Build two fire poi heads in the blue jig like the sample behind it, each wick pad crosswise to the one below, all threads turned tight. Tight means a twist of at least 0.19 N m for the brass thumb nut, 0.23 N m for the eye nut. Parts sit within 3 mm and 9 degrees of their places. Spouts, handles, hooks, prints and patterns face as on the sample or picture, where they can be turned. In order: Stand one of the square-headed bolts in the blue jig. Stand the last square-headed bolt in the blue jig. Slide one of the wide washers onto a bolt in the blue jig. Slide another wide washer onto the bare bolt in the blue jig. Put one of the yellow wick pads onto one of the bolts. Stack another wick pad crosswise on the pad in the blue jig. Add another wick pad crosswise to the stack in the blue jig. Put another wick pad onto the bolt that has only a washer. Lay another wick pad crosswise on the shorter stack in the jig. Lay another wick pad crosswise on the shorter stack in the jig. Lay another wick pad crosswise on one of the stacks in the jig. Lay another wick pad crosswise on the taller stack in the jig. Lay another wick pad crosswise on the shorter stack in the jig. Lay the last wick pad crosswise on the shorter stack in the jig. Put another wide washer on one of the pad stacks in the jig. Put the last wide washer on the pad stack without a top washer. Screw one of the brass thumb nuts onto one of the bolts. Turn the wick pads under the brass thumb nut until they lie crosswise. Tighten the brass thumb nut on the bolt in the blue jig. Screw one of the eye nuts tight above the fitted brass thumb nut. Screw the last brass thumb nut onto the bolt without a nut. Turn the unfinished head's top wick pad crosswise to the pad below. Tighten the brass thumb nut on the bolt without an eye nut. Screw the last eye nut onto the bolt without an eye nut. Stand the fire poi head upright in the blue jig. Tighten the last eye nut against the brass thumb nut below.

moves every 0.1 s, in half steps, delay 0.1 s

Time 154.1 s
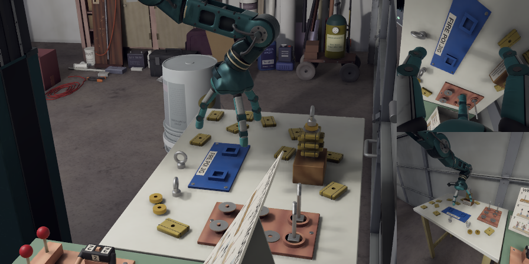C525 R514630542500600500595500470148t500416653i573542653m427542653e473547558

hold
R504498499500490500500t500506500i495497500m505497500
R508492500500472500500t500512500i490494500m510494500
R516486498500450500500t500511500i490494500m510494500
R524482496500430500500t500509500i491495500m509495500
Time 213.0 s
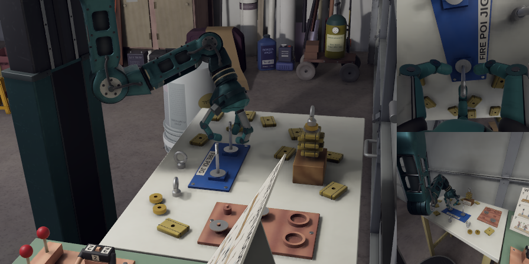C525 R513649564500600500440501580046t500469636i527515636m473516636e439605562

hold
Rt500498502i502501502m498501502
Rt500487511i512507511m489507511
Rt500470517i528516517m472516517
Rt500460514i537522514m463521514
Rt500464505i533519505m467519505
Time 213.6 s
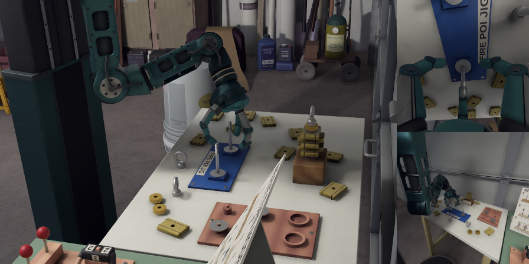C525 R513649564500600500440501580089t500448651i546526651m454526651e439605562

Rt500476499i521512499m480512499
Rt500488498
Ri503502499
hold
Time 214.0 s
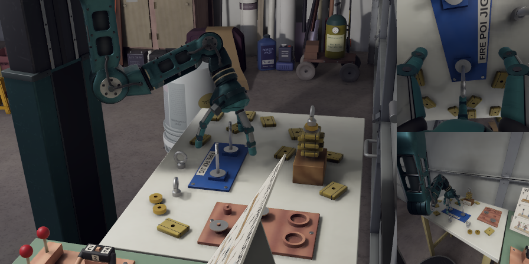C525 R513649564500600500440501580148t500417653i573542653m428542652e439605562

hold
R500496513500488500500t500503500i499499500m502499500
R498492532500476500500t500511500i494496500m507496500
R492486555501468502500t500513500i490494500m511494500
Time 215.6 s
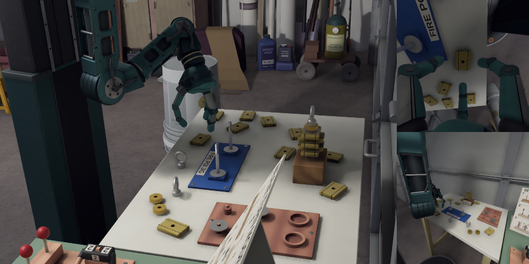C525 R493645587500600500444500583068t500451653i534520653m466519653e437605558

Rt500512500
Rt500502500i494497499m506497499
Rt500501500i499500500m501500500
Rt500503500
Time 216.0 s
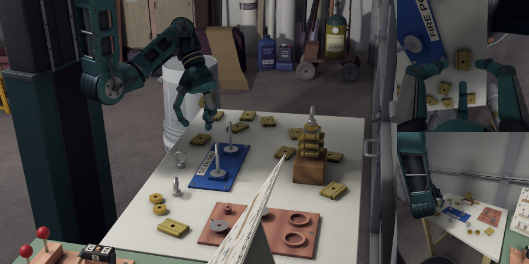C525 R493645587499600500444500583057t500459653i530517652m470517652e437605558

hold
hold
hold
R501518502500496500500
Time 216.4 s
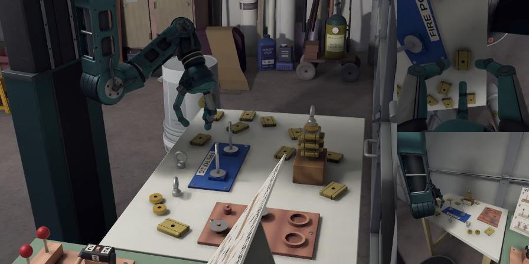C525 R493645587499600500444500583056t500464653i531518653m469518652e437605558

R500534504500492500500
R498540505499490498500
R498538505501492497500
R499534503
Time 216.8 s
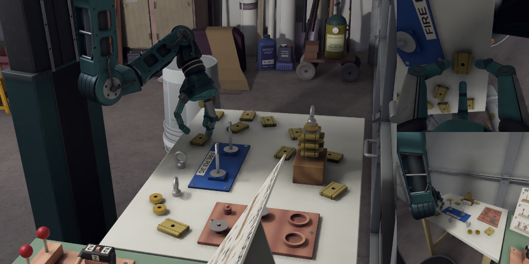C525 R493651588500600500440500580056t500464653i531518653m469518652e436605557

R500526500500498500500
R500518500
R500512500
R500506500
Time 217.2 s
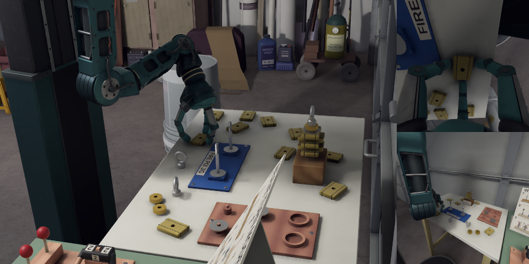C525 R493657588500600500438500579056t500464653i531518653m469518652e435605556

hold
hold
Rt500505500i496497500m504497500
hold
Rt500505500
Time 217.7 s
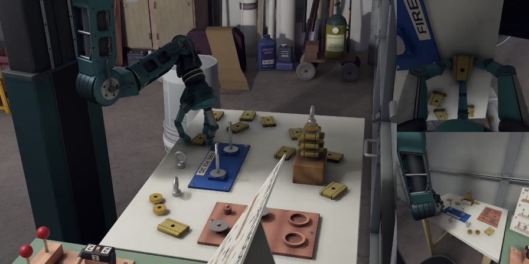C525 R493657588500600500438500579052t500466653i530518653m470517653e435605556

Rt500505500i496497500m504497500
Rt500506500i496497500m504497500
Rt500501500i499499500m501499500
Rt500501499i498499499m501499499
hold
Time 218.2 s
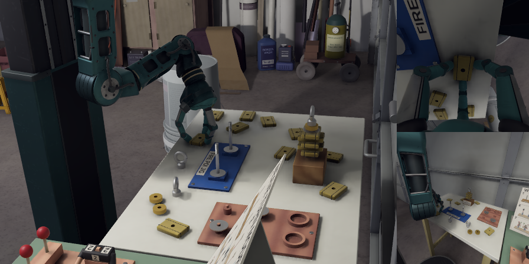C525 R493657588500600500438500579046t500470653i528516653m473516653e435605556

hold
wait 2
R503476496
R507446492500498500500
R521418479500492500500
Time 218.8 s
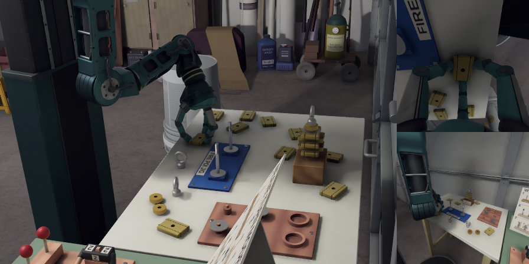C525 R493655588500600500438500579046t500470653i528516652m473516652e435605556

R534404461500486500500
R548404445500480500500
R558418433500474500500
R564442428500470500500
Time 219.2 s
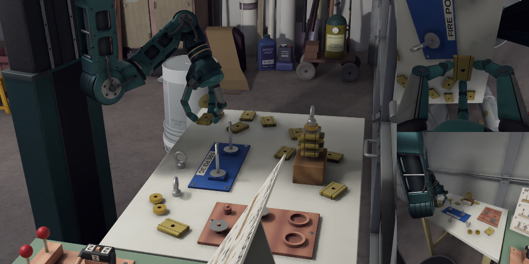C525 R499636580500600501431500573046t500470653i528516652m473516652e437605560

R561468429497470499500
R542500450497476499500
R524524472499484498500
R508524489
